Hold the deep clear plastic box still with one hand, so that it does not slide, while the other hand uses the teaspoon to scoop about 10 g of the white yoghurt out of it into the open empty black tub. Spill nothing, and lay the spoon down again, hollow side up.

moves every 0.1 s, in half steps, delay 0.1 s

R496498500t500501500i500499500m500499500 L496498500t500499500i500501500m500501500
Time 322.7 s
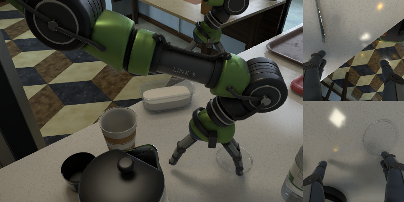C539 R526623346500600500599500486126t500425646i512574647m488574647e462537355 L541623456500600500401500514126t500575645i512426647m488426647e478537465

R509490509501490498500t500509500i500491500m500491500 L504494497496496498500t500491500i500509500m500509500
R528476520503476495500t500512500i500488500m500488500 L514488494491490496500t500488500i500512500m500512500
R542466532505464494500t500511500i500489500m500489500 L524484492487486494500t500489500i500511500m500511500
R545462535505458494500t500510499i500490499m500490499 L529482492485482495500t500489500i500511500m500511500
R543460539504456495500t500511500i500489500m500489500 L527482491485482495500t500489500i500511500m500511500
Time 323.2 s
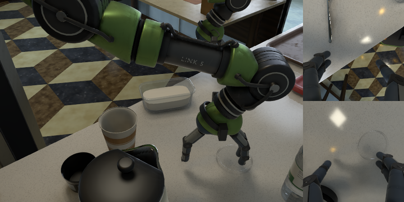C539 R531619350502600502600498501107t500437646i512561647m488561647e465534357 L544622454502600495400503508107t500563646i512438647m488438647e479536465

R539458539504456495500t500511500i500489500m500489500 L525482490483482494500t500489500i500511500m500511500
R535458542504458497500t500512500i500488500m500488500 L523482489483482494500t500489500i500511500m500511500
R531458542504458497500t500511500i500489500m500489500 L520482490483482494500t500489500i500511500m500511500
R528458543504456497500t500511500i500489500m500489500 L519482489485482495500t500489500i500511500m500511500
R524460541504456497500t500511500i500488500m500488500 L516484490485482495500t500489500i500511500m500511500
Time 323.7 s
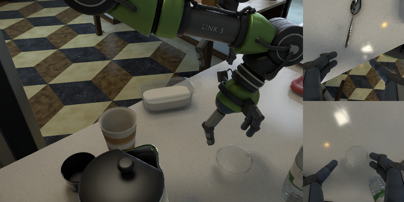C539 R541611359503600507594495534073t500454646i512545647m488545647e473525362 L551618452508598483400507493075t500546646i512455647m488455647e482533468

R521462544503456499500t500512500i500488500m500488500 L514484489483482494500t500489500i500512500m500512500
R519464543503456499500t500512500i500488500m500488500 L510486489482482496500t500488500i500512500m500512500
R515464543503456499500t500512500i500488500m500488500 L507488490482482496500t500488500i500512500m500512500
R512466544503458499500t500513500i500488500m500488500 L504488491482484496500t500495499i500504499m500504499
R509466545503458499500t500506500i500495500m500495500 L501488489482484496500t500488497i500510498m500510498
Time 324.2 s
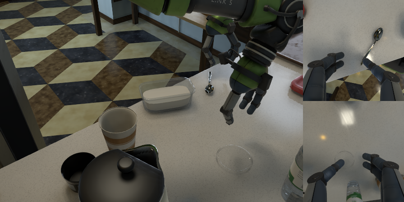C539 R547603369501599510577493564039t500471646i512528647m488528647e477520369 L555616449514595472403508478041t500530646i512471647m488471647e481534471

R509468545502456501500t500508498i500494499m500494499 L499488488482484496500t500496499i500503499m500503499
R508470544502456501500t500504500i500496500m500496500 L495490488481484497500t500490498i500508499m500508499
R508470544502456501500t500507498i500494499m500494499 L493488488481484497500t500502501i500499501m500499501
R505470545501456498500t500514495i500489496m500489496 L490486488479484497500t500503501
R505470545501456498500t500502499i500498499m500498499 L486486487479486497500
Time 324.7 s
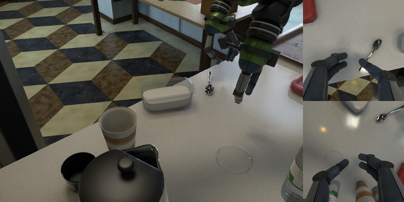C539 R550597379497599511551492586020t500482645i512519646m488519646e477517375 L555613446520590461407506465028t500522644i512477646m488477646e476539474

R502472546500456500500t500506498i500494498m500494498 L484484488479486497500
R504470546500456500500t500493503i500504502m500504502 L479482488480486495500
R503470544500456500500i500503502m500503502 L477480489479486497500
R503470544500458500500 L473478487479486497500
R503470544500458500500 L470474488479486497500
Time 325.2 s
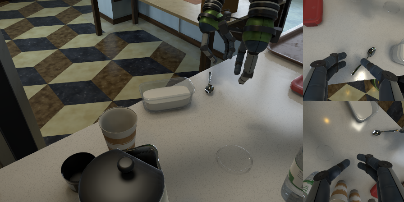C539 R552591390493599510519492598017t500482645i512517646m488517646e475519382 L551610444528582450411502454033t500526645i512475647m488475647e467546476

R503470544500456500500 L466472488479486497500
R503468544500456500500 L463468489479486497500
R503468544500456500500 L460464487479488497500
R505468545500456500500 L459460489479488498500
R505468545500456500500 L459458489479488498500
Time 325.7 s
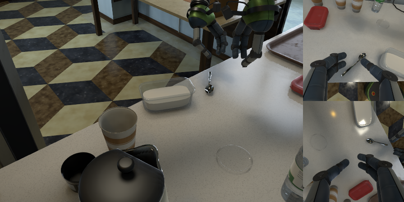C539 R554584400490599507485492599019t500481645i512518647m488518647e474519388 L544603441535573442417496445033t500526645i512475647m488475647e454554477

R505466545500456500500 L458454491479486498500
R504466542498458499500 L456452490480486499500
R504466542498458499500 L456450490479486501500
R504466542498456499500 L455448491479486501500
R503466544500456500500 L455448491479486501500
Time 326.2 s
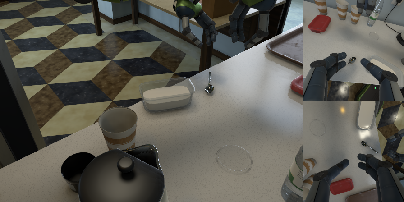C539 R556577410488599502453493588019t500481645i512518647m488518647e473518393 L535592439542564435423487437033t500526645i512475647m488475647e440560477

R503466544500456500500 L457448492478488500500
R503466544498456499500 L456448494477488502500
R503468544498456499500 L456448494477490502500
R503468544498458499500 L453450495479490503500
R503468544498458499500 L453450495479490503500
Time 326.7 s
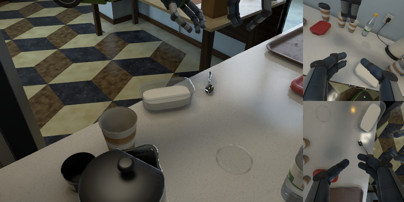C539 R557570420488599496426494567019t500481645i512518647m488518647e471516398 L526580438548553430430475433033t500526645i512475647m488475647e427563476

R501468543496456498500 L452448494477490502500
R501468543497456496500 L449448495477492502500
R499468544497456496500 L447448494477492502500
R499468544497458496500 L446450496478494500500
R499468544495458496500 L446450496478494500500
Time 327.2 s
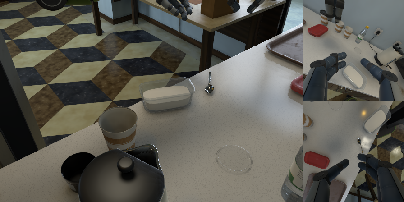C539 R558563431492599490408496539019t500481645i512518647m488518647e470515402 L515569437552542425435462434033t500526645i512475647m488475647e415564474

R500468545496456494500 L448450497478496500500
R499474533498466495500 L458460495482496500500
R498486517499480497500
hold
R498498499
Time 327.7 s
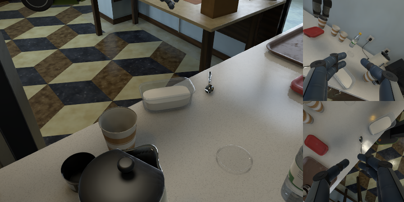C539 R559558438498599486401500515019t500481645i512518647m488518647e468516406 L507560437554532422437454437033t500526645i512475647m488475647e404564472

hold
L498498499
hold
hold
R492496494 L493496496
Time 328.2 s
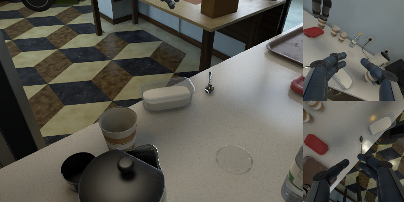C539 R559558438498599486401500514019t500481645i512518647m488518647e468516406 L507560437554532422437454437033t500526645i512475647m488475647e404564472

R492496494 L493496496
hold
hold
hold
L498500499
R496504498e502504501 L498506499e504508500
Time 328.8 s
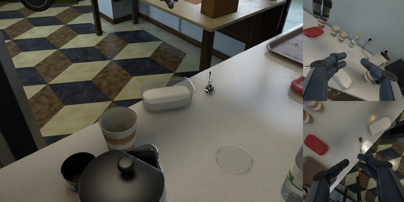C539 R558558438498599486401500515019t500481645i512518647m488518647e468517405 L506560437554532422437454437033t500526645i512475647m488475647e404563472

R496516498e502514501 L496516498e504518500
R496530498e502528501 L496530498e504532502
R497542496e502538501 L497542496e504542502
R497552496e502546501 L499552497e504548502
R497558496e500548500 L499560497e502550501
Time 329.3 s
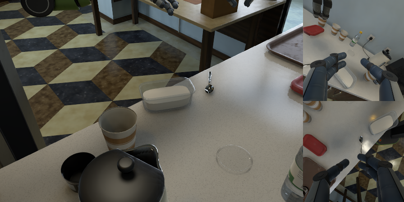C539 R558564438498599486401500515019t500481645i512518647m488518647e468521405 L506566437554532422437454437033t500526645i512475647m488475647e404568472

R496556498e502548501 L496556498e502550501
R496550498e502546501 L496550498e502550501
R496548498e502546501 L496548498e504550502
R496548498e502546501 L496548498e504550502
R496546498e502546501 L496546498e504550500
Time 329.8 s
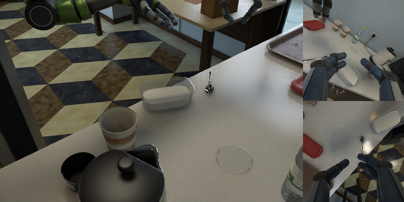C539 R558577438498599486401500515019t500481645i512518647m488518647e467533405 L506579437554532422437454437033t500526645i512475647m488475647e404579472

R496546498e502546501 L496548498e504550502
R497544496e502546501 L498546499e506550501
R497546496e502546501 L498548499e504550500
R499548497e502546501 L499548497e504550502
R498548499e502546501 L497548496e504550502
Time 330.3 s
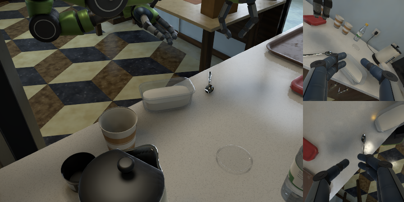C539 R558588438498599486401500515019t500481645i512518647m488518647e467544405 L506590437554532422437454437033t500526645i512475647m488475647e404590472

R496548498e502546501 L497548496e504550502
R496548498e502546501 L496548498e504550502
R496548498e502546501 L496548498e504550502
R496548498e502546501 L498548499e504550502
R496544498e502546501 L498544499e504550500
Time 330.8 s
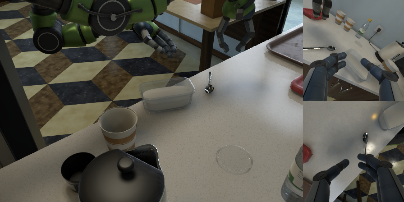C539 R558599438498599486401500515019t500481645i512518647m488518647e468555405 L506601437554532422437454437033t500526645i512475647m488475647e404602472

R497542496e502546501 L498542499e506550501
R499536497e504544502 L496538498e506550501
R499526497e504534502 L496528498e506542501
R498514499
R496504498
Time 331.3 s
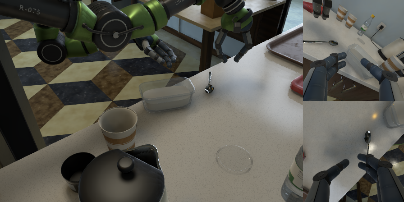C539 R558608438498599486401500515019t500481645i512518647m488518647e468565405 L506610437554532422437454437033t500526645i512475647m488475647e404613472

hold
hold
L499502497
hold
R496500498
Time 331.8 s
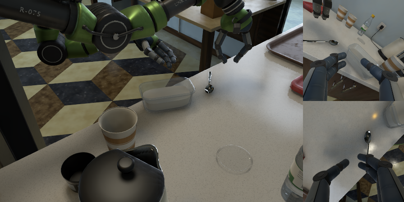C539 R558608438498599486401500515019t500481645i512518647m488518647e468566405 L506610437554532422437454437033t500526645i512475647m488475647e404613472

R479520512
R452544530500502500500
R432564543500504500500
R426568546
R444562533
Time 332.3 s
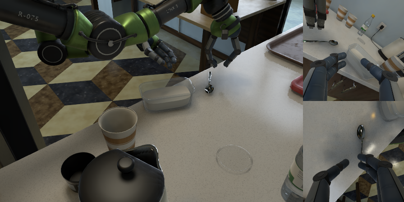C539 R550616444498599486401500516020t500481645i512518647m488518647e463571407 L507610437554532422437454437033t500526645i512475647m488475647e404614472

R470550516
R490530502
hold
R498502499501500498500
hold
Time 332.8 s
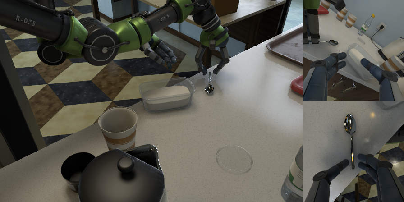C539 R545624447497599486401500516020t500481645i512518647m488518647e458576408 L507610437554532422437454437033t500526645i512475647m488475647e404614472

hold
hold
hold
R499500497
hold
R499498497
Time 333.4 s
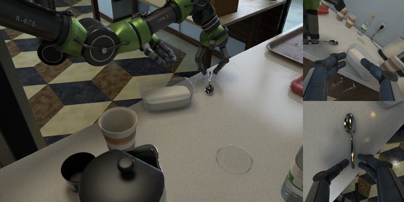C539 R545625447498599486401500516020t500481645i512518647m488518647e458577408 L507610437554532422437454437033t500526645i512475647m488475647e404614472

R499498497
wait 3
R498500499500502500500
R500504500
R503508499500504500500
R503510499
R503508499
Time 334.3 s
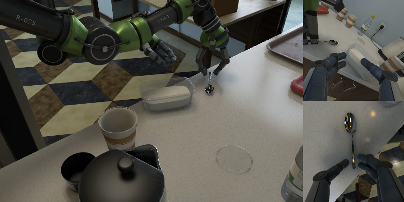C539 R546626447498599486402500518020t500481645i512518647m488518647e459576408 L507610437554532422437454437033t500526645i512475647m488475647e404614472

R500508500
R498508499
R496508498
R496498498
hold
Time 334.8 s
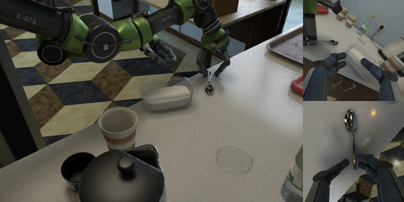C539 R546627447498599487402500518019t500481645i512518647m488518646e459575408 L506610437554532422437454437033t500526645i512475647m488475647e404613472

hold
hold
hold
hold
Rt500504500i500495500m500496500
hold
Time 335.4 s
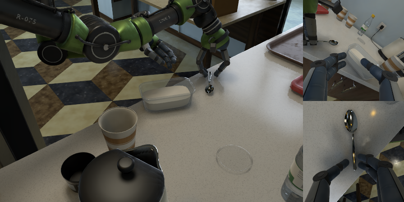C539 R546627447498599486402500518019t500481645i512518647m488518646e459575408 L506610437554532422437454437033t500526645i512475647m488475647e404614472

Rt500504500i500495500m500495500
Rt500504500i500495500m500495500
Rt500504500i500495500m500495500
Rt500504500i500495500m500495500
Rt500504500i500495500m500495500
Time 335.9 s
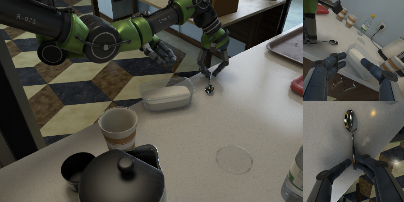C539 R546627447498599486402500518006t500487645i512510647m488511647e459575408 L506610437554532422437454437033t500526645i512475647m488475647e404614472

Rt500504500i500495500m500495500
Rt500504500i500496500m500495500
Rt500504500i500497500
Rt500502499i500498499m500498499
Rt500506498i500494498m500495498
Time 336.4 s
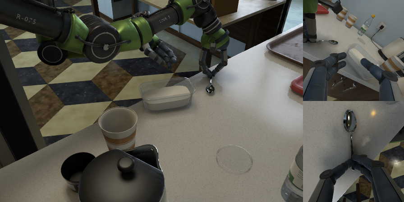C539 R546627447498599486402500518000t500493645i512505647m488505647e459575408 L506610437554532422437454437033t500526645i512475647m488475647e404614472

Rt500510495i500490496m500492496
Rt500512494i500490495m500491496
R497498496
R497494496
R497490496
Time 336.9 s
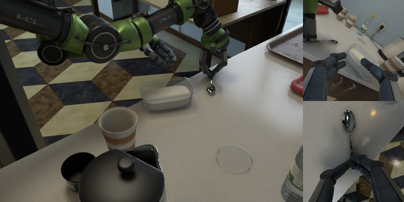C539 R546627447498599486402500518000t500494645i512503646m488504646e459575408 L507610437554532422437454437033t500526645i512475647m488475647e404614472

R498486499
R498482499
R498474499
R496474498
R496482498
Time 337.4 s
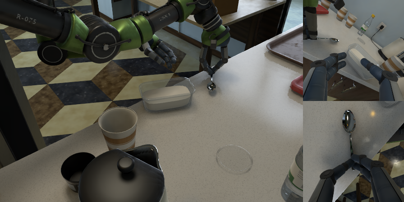C539 R546623447498599487402500518000t500494645i512504646m488504646e459575408 L507610437554532422437454437033t500526645i512475647m488475647e404614472

hold
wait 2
R499494497 L498494499
R499484497e502484501 L498486499e502488501
R498472499e502470501 L498474499e502474501
R496460498e502458501 L496462498e502460501
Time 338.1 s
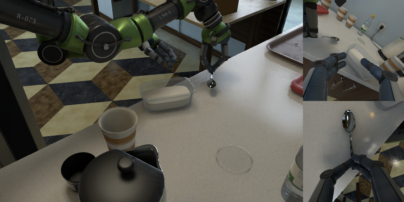C539 R546621447498599486402500518000t500494645i512504646m488504646e460574408 L507609437554532422437454437033t500526645i512475647m488475647e404613472

R496452498e502450501 L496452498e502454501
R496442498e502446501 L497442496e504450502
R496434498e504444502 L499434497e504450502
R496438498e504444502 L499438497e504450502
R497444496e502446501 L498444499e502450501
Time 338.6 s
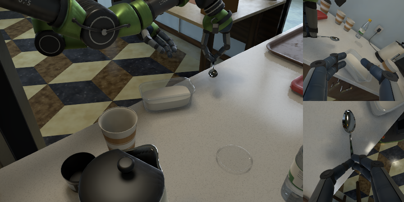C539 R546610447498599486402500518000t500494645i512504646m488504646e460564408 L507598437554532422437454437033t500526645i512475647m488475647e404603472

R497448496e502446501 L496448498e502450501
R499446497e502446501 L496448498e502450501
R498448499e502446501 L496450498e502450501
R496448498e502446501 L496450498e502450501
R496450498e502446501 L498450499e502450501
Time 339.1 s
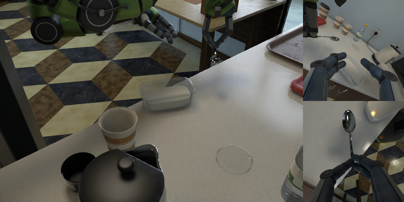C539 R546598447498599486402500518000t500494645i512504646m488504646e460553408 L507586437554532422437454437033t500526645i512475647m488475647e404592472

R496448498e502446501 L498448499e502450501
R496448498e502446501 L498448499e504450502
R496446498e502446501 L497448496e502450501
R496446498e502446501 L497448496e502450501
R497448496e502446501 L497448496e502450501
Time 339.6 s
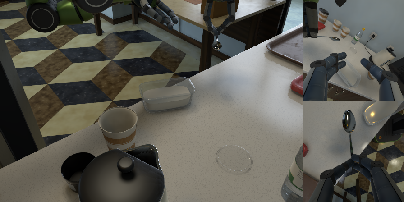C539 R546587447498599486402500518000t500494645i512504646m488504646e460541408 L507575437554532422437454437033t500526645i512475647m488475647e404580472

R497448496e504446502 L496448498e502450501
R499448497e504446502 L496448498e502450501
R498450499e504446502 L496450498e502450501
R496450498e502446501 L498450499e502450501
R496452498e502446501 L498452499e502448501
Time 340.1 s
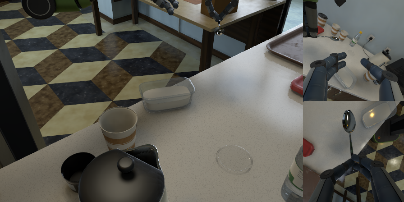C539 R546576447498599486402500518000t500494645i512504646m488504646e460530408 L506564437554532422437454437033t500526645i512475647m488475647e404569472

R496456498e502446501 L498458499e502448501
R496466498e502454501 L496466498e500456500
R497478496e502470501 L497478496e502472501
hold
hold
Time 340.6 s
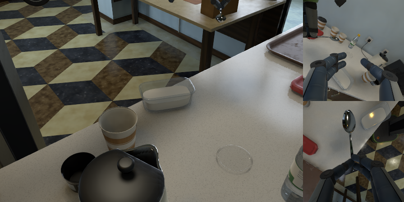C539 R546567447498599486402500518000t500494645i512504646m488504646e459520408 L507555437554532422437454437033t500526645i512475647m488475647e404559472

hold
R486510484504514500500 L496524476496496513500
R473526469508528497500 L492550454491492527500
R463540457511538496500 L486570442486490538500
R460540454512540497500 L483574443485488539500
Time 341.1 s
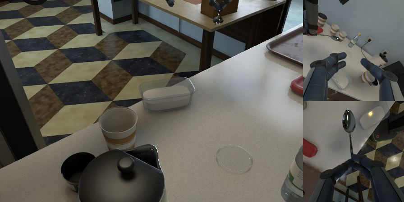C539 R545569445497599489403500526000t500494645i512504646m488504646e458523407 L507559434553534423442448437033t500526645i512475647m488475647e402558472

R459540456512540497500 L480576450485486539500
R461542457512540497500 L479576456486484538500
R461542457512540497500 L471574464487482536500
R461542457512538497500 L464570469487480536500
R459540456512538497500 L455566478488478534500
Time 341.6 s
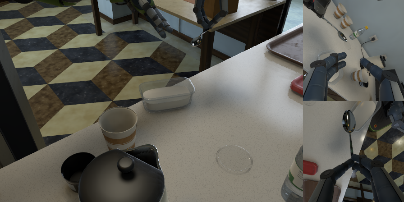C539 R536579436498600500416499554000t500494645i512504646m488504646e450534399 L503576423550541424468427440033t500526645i512475647m488475647e394557473

R458540455511540496500 L449562486488476534500
R458538453511540496500 L443562499488476534500
R458538455512540495500 L442562509490476535500
R458540455513540495500 L442564523490476535500
R458540455513540495500 L445564531488478534500
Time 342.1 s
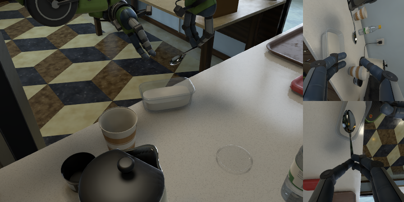C539 R528588426503600509436495577000t500494645i512504646m488504646e441543391 L492591421551548429500417444033t500526645i512475647m488475647e381553476

R458540455511538496500 L448564539483480534500
R458536457511536496500 L454560540482482531500
R470524470506526496500 L467542526487488522500
L483520512
R495502496500504500500
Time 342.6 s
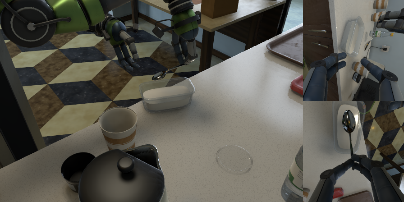C539 R519597417510598516460489591000t500494645i512504646m488504646e431550383 L481605429549552430528415456033t500526645i512475647m488475647e373550472

hold
hold
hold
hold
hold
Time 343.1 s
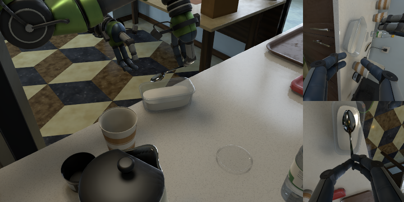C539 R519597417510598516461489592000t500494645i512504646m488504646e431550383 L481606429548553430530415457033t500526645i512475647m488475647e373550471

R496498500
hold
hold
R498498499
hold
hold
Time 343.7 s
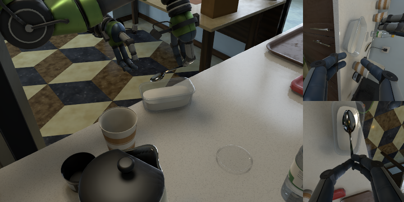C539 R519597417510598516461489591000t500494645i512504646m488504646e431551383 L481606429548553430530415457033t500526645i512475647m488475647e373550471

L511518481500502500500
L526536466t500497500i500504500m500504500
L535544457500504500500t500496500i500505500m500505500
L532542458t500498500i500501500m500501500
L526536461t500497499i500503499m500503499
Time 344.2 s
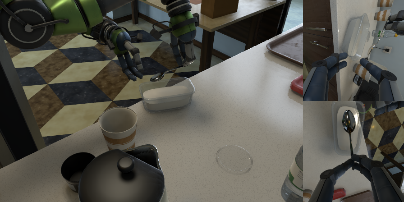C539 R519597417510598516461489591000t500494645i512504646m488504646e431551383 L485612424547553429529415456028t500523645i512478647m488478647e379553475

L519528465t500498500i500502500m500502500
L511516477
Lt500495499i500504499m500504499
Lt500501500i500499500m500499500
Lt500501500i500499500m500499500
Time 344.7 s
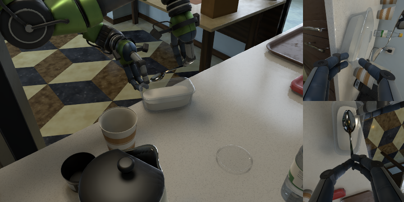C539 R519597417510598516461489591000t500494645i512504646m488504646e431551383 L489617418547553429529415456021t500519645i512481646m488481646e386555478

Lt500502501
hold
hold
L500500500
hold
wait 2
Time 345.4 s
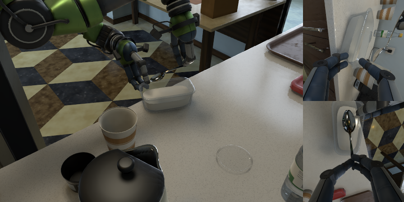C539 R519597417510598516461489591000t500494645i512504646m488504646e431551383 L489617418547553429529415456024t500521645i512480646m488480646e387555478

Lt500496500i500503500m500503500
Lt500495500i500504500m500504500
Lt500495500
Lt500495500i500504500m500504500
Lt500495500i500504500m500504500
Lt500495500i500499500m500504500
Lt500495500i500499500m500504500
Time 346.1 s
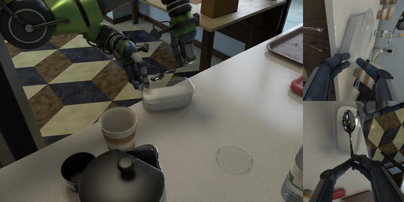C539 R519597417510598516461489591000t500494645i512504646m488504646e431551383 L489617418547553429529415456012t500514645i512484646m488485646e387555478

Lt500501500m500504500
Lm500504500
Lm500504500
Lm500504500
Lm500504500
Lt500499500m500501500
Lt500495498i500503499m500502499
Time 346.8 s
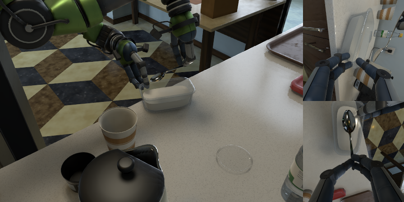C539 R519597417510598516461489591000t500494645i512504646m488504646e431551383 L489617418547553429529415456009t500514646i512483646m488492647e387555478

hold
hold
Lm500503499
Lt500496499i500503500
Lt500495498i500503499m500504498
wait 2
R501516494504502487500 Lm500503499
R503534490506504474500
R501546489507506468500
R498546490506506470500 Li500502500
